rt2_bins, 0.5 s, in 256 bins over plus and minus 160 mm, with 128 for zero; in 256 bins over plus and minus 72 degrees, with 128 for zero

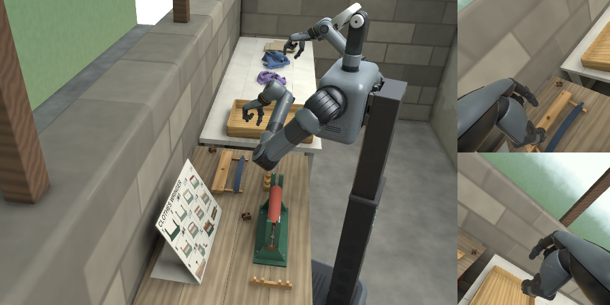R 446 -484 509, 29 7 -96, 93 24 29, 25, tips 17 18 123, 26 75 125, 6 44 75, -13 40 67. L 459 -62 308, 0 -1 -100, -100 -1 0, 26, tips 17 -17 123, 26 -76 125, 6 -44 75, -13 -40 67. Base. Camera -226 1533 1225, 38 -76 -53, -89 -46 2

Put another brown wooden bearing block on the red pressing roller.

0 127 128 128 128 128 128 189 128 128 128 128 128 128 128 128 128 128 128 128 128 128 128 128 128 128 186 128 128 128 128 128 128 128 128 128 128 128 128 128 128 147
